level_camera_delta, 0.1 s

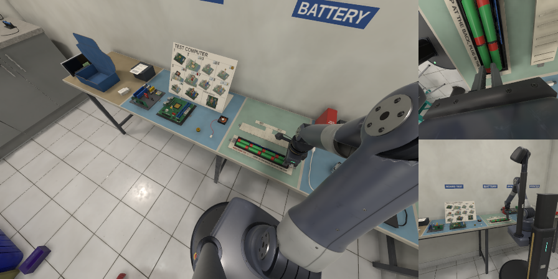R 370 637 271, 7 100 -4, 44 0 90, 14. Base. Head 36 58. Camera 1479, 0 85 53, 100 0 0

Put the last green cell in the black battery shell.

R510463497501508500536 B500500500
